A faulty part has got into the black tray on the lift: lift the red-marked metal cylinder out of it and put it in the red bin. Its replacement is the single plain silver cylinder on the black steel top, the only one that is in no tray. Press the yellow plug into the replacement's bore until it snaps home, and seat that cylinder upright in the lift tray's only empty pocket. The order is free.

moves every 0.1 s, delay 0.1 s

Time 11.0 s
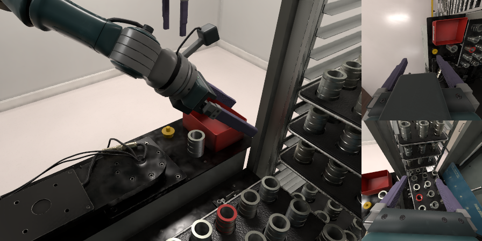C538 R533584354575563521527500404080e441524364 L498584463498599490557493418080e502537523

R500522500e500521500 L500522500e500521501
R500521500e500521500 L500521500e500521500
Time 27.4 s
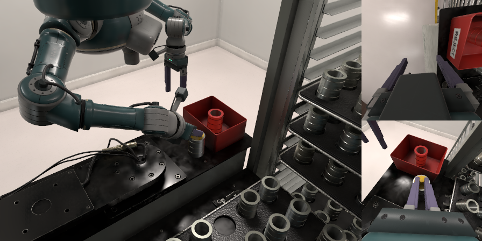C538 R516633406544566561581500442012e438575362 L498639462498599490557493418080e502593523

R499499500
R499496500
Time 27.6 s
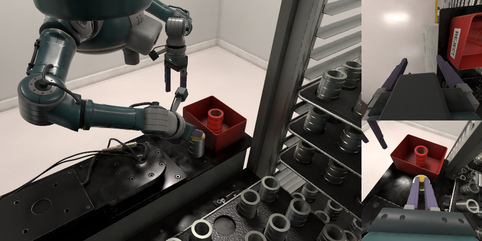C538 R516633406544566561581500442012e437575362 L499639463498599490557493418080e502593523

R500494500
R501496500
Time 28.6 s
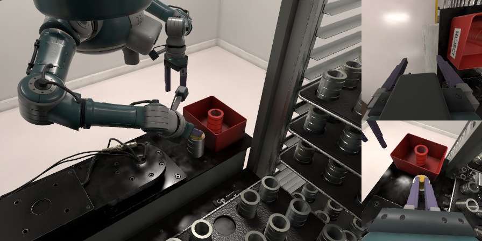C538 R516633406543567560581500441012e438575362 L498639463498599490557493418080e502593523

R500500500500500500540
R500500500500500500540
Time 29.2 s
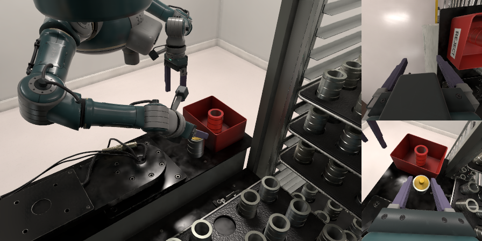C538 R516633406544567560581500441062e438575362 L498639463498599490557493418080e502593523

hold
hold
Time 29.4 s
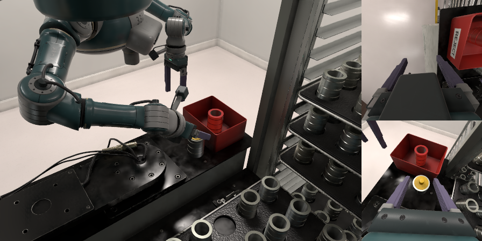C538 R516633406544567560581500441064e438575362 L498639463498599490557493418080e502593523

hold
R500508500501503499500
R501515500502505498500
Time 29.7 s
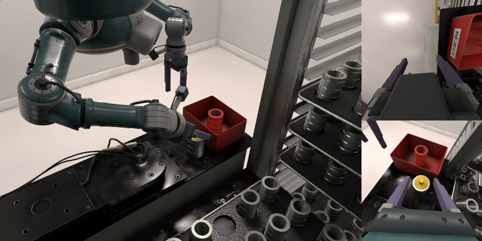C538 R516634406545566560580500440064e437575362 L498639463498599490557493418080e502593523

R501518501503506498500
R502516501503506498500
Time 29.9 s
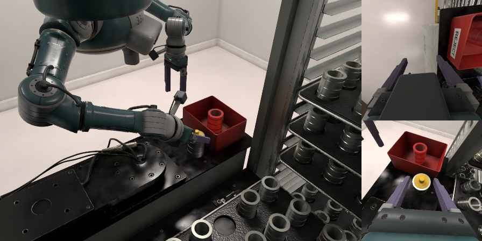C538 R516637406548564559578500437064e437577362 L498639463498599490557493418080e502593523

R501511500
hold
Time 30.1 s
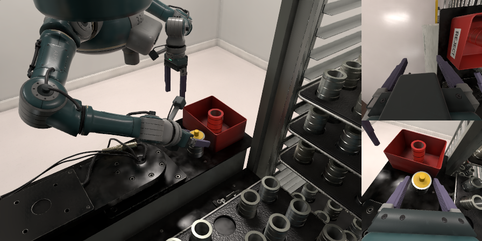C538 R516640406551563559576500435064e437578363 L498639463498599490557493418080e502593523

R500500499500501500500
R500500499500501500460
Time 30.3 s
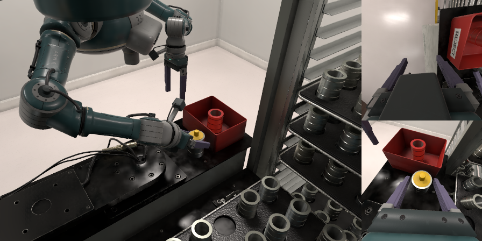C538 R516640406551563559575500434064e437578363 L498639463498599490557493418080e502593523

R500500500500500500460
R500500501500500500460
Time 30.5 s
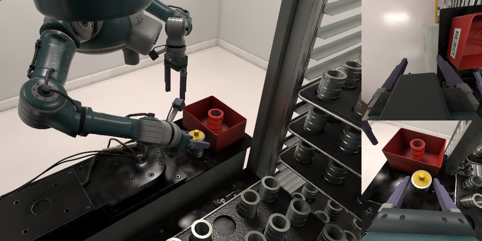C538 R516640406551563558575500434064e437578363 L498639463498599490557493418080e502593523

hold
R500500500500500500460
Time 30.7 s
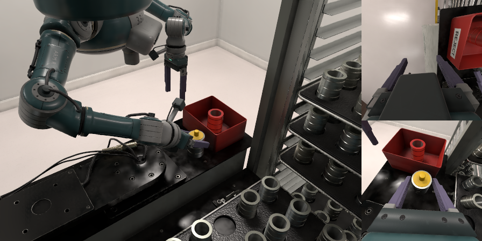C538 R516640406551563558575500434049e437578363 L498639463498599490557493418080e502593523

R500500499500500500460
R500500500500500500490
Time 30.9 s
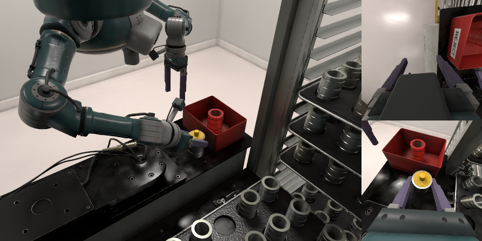C538 R516640406551563558575500434049e437578363 L498639463498599490557493418080e502593523

R500500500500500500490
R500500500500500500490
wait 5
R501493497
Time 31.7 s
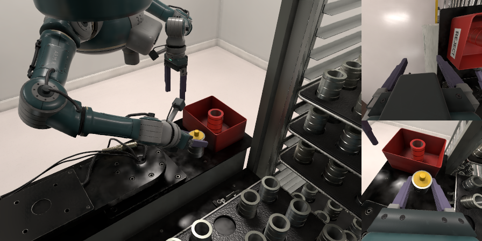C538 R516640406551563558575500434048e437578363 L498639463498599490557493418080e502593523

R504486491
R510485475500504500500
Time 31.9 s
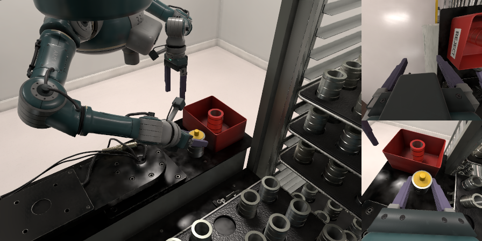C538 R517637403551563558575500434048e436576362 L498639463498599490557493418080e502593523

R514490461500510500500
R516494455500514499500
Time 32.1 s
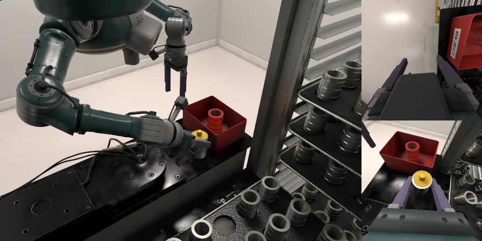C538 R520635397555563555571500429048e436575362 L498639463498599490557493418080e502593523

R517498456500517499500
R517500457500518500500
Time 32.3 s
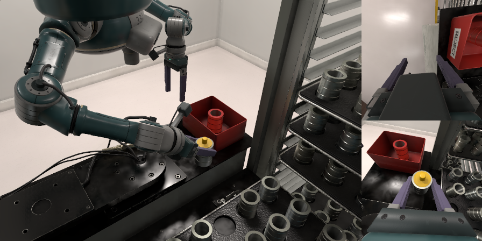C538 R524635385563563546560500420048e436575362 L498639463498599490557493418080e502593523

R515501459500518500500
R515503459499518500500
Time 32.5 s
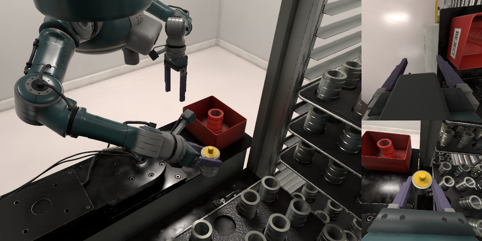C538 R526635379566563541552500414048e436575362 L498639463498599490557493418080e502593523

R515506457499518500500
R516511456500517500500
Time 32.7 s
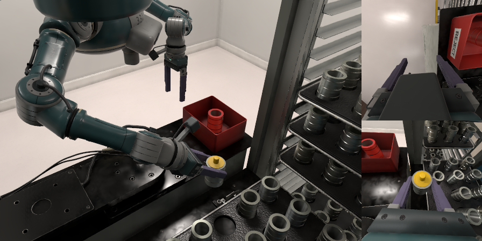C538 R529636370571563531540500409048e437576362 L498639463498599490557493418080e502593523

R515517456500515500500
R513523464500510500500
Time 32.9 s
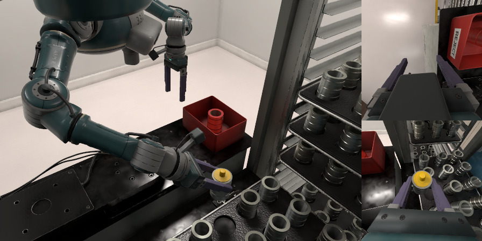C538 R532640361574563524530501405048e440580363 L498639463498599490557493418080e502593523

R509527474
R505526486
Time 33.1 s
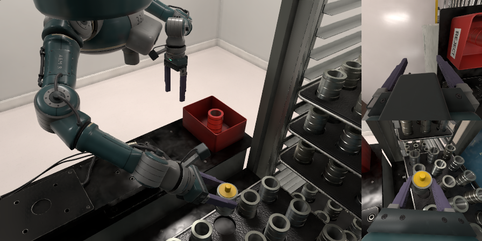C538 R535647354575563521527501404048e444585366 L498639463498599490557493418080e502593523

R502522494
R500513499499500500500
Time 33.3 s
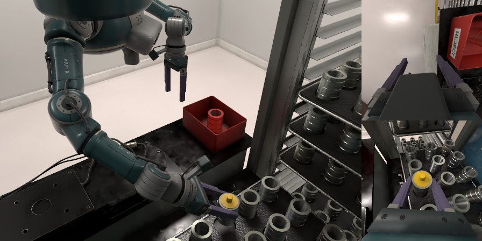C538 R535650354575563521527501404048e448589369 L498639463498599490557493418080e502593523

hold
hold
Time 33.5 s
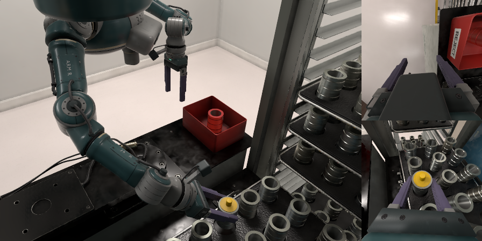C538 R535651354575563521527500404048e448589369 L498639463498599490557493418080e502593523

hold
R500504500
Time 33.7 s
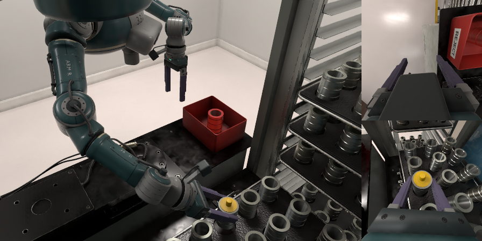C538 R535651354575563521527500404048e448589369 L498639463498599490557493418080e502593523

R500509500
R500512500
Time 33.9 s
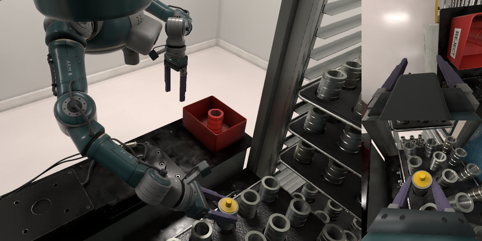C538 R535653354575563521527500404048e449591370 L498639463498599490557493418080e502593523

R500512500
R500511499
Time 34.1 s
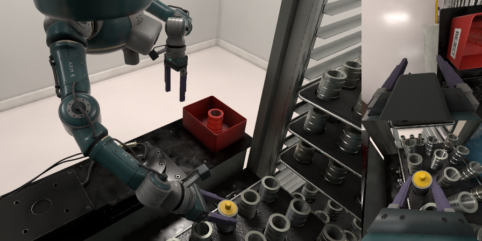C538 R535656354575563521527500404048e451592371 L498639463498599490557493418080e502593523

R500510500
R500506500
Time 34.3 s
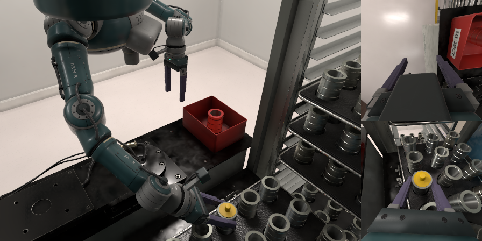C538 R535658354575563521527500404048e453593373 L498639463498599490557493418080e502593523

hold
hold
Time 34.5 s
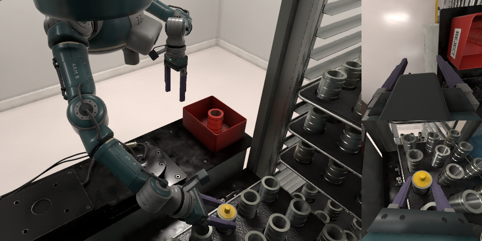C538 R535658354575563521527500404048e453594373 L498639463498599490557493418080e502593523

hold
R500501500500500500518
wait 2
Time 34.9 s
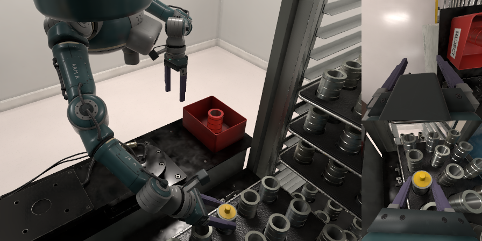C538 R535659354575563521527500404052e453594373 L498639463498599490557493418080e502593523

hold
R500500500
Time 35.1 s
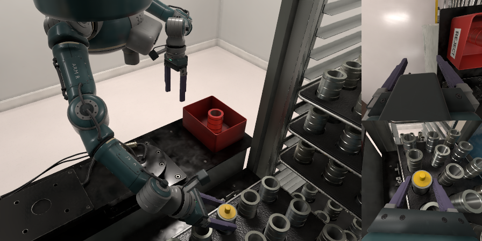C538 R535659354575563521527500404066e453594373 L498639463498599490557493418080e502593523

hold
R500494500
